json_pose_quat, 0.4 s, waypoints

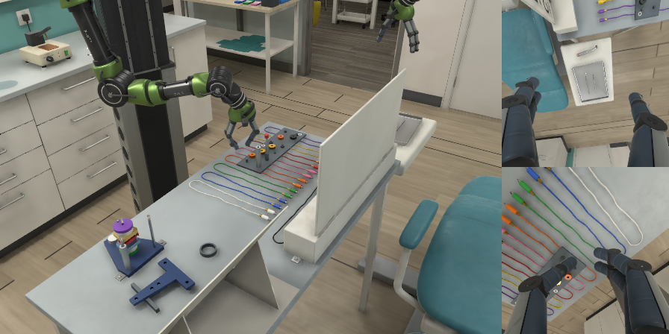R 392 142 157, -1 -5 -100, -33 -94 6, 24, tips 0 -21 145, 12 20 146, -12 20 146. L 473 758 394, -1 0 -100, -99 -10 1, 126, tips 0 75 145, 12 -74 147, -12 -74 147. Base. Camera 1492 -518 909, -71 44 -55, 55 83 -3
{"right": {"position": [0.392, 0.142, 0.157], "rotation": [0.028, 0.985, -0.170, -0.002], "gripper": 0.024, "thumb": [0.000, -0.021, 0.145], "index": [0.012, 0.020, 0.146], "middle": [-0.012, 0.020, 0.146]}, "left": {"position": [0.473, 0.758, 0.394], "rotation": [0.004, 0.743, -0.670, -0.001], "gripper": 0.126, "thumb": [0.000, 0.075, 0.145], "index": [0.012, -0.074, 0.147], "middle": [-0.012, -0.074, 0.147]}, "base": [0.000, 0.000, 0.000]}

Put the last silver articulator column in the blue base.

{"right": {"position": [0.360, 0.227, 0.140], "rotation": [0.024, 0.985, -0.170, -0.003]}, "left": {"position": [0.473, 0.759, 0.394]}}
